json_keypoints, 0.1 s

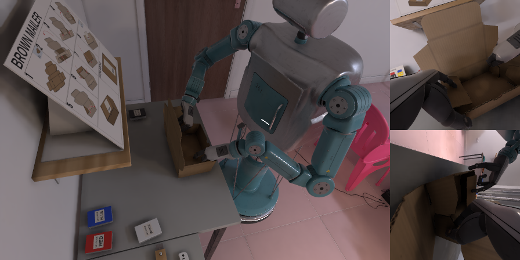R 467 -149 52, 69 -13 -72, 11 99 -7, 0, tips 19 39 124, 17 50 125, 7 45 63. L 413 41 65, 4 -43 -90, -98 16 -12, 49, tips 15 -4 125, 22 -92 126, 6 -44 67. Base. Camera 776 473 822, -38 -56 -73, -87 48 9
{"right": {"points": [384.7, -133.8, 137.8, 466.0, -159.3, 52.7, 468.2, -139.4, 51.2], "thumb": [19.2, 39.0, 124.2], "index": [16.9, 50.3, 124.6], "middle": [6.5, 44.8, 62.7]}, "left": {"points": [408.4, 92.6, 173.4, 379.3, 46.6, 61.0, 447.1, 35.8, 69.1], "thumb": [14.8, -3.9, 124.8], "index": [22.0, -92.4, 126.1], "middle": [6.4, -43.6, 66.9]}, "base": [0.0, 0.0, 0.000]}

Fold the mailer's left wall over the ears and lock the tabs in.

{"right": {"points": [385.9, -133.7, 134.3, 466.5, -159.3, 48.6, 468.8, -139.5, 47.2], "thumb": [24.3, 65.0, 112.2], "index": [22.0, 26.7, 111.2], "middle": [6.5, 44.8, 62.6]}, "left": {"points": [410.2, 87.5, 162.8, 378.5, 52.3, 46.5, 451.7, 45.1, 52.2], "thumb": [15.3, 0.0, 123.8], "index": [17.6, -94.2, 125.5], "middle": [6.4, -43.6, 72.9]}}
